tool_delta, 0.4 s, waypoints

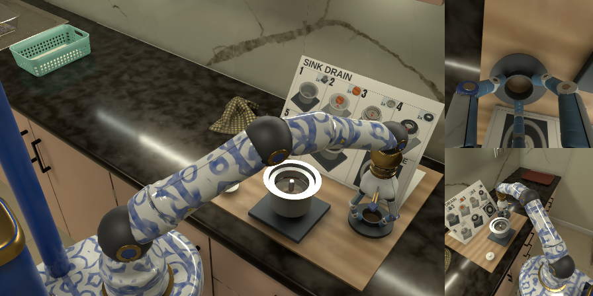R 356 914 826, 1 100 0, -58 1 81, 50, tips 0 -33 147, 28 16 146, -29 17 147. Base. Camera 954, -2 64 77, 100 3 0

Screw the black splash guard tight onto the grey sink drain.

R520520425500500457485t500517495i480488492m522487491 B500500500
